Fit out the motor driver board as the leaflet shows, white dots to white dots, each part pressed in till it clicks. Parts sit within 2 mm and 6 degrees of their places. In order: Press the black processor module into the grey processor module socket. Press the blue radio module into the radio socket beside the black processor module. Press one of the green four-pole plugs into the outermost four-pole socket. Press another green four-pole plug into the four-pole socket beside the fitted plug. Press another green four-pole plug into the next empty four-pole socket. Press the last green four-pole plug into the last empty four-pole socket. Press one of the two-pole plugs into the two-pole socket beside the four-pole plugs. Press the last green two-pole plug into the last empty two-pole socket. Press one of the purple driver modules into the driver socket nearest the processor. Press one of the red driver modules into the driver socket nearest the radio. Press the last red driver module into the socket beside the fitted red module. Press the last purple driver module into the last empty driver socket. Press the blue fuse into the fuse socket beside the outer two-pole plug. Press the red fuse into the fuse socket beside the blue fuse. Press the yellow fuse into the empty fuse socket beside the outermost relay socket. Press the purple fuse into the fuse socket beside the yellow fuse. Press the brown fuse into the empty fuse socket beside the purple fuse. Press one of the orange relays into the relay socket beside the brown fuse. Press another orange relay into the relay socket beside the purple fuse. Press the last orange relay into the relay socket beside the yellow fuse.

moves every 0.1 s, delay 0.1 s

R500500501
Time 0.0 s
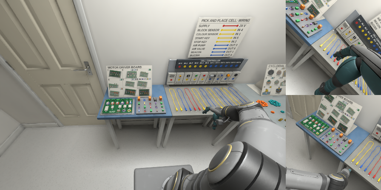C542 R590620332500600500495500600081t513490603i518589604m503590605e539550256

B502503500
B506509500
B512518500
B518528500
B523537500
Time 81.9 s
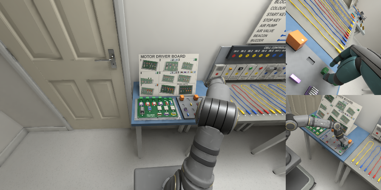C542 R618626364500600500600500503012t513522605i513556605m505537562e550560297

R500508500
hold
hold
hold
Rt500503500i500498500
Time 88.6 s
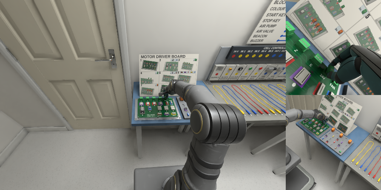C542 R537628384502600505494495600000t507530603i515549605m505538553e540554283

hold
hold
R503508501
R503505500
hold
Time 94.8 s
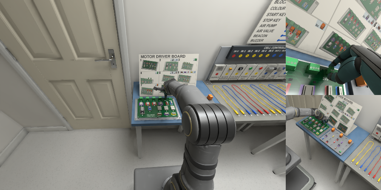C542 R537628384489599508542498591003t505529603i513550605m505538553e534554282

hold
R500501501
hold
R500502501
hold
R500503500
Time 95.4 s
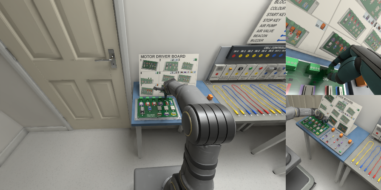C542 R537628384489599508542498591003t505529603i513550605m505538553e534554282

hold
hold
hold
R501504501500502500500t506517494i503484493
R501505501500503500500t507524489i504476488
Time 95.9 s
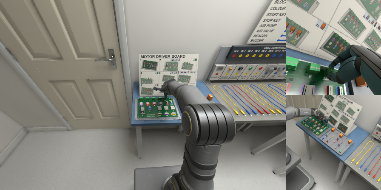C542 R537628384489599508542497590002t505529603i513550605m505538553e534554282

R501506501t507525489i504476488
R501506501499502500500
R501506501t511524490
hold
hold
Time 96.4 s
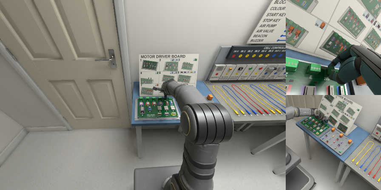C542 R537628384490599508545497589000t502531602i515548604m505538553e533554283

R502506500499493501500
R502506500500486501500
R503506500500480500500
R504506500500477500500
R504506500499475500500t513524490
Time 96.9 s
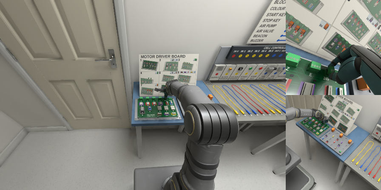C542 R537628384488599507531497595000t503531602i515548604m505538553e536554283

R504507500499476500500
R503507500499482500500
hold
R502508500
hold
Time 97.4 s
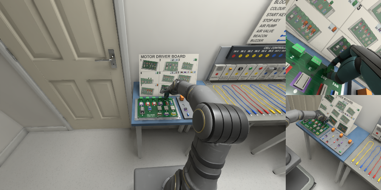C542 R537628384488599503506497600002t507529603i515549605m505538553e541555283

hold
hold
R501505500
R501502500
hold
hold
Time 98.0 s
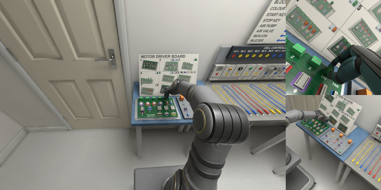C542 R537628384487599503506498600002t507529603i515549605m505538553e541555283

hold
R502501500t507524490i502480491
R502500500t507520492i502483493
R502498500t506518494i501485494
R501495500t506515495i499487495
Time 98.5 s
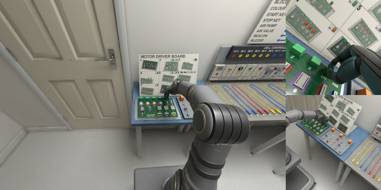C542 R537628384487599503506498600001t507530603i517549605m505538553e541554283

R500493501t506513496i497488495
R501492500t506513496i499488496
R501494501t506513496i501489496
Rt505512496i501489496
hold
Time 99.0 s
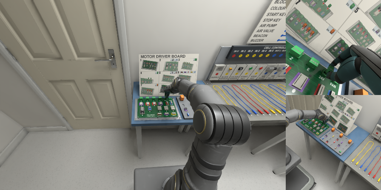C542 R539624387487599503505498600003t509529604i514551606m505538553e543553286

R500500500t503512496i501489496
hold
Rt502511496
R500497500
R501494500500502500500
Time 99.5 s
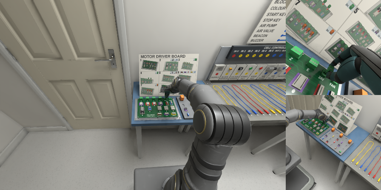C542 R539624387487599503505498600003t509529604i513551605m505538553e543553286

R506489499500505500500
R513487496501510500500
R523486493501515500500
R532488490501519500500
R538490489500522500500t502511497
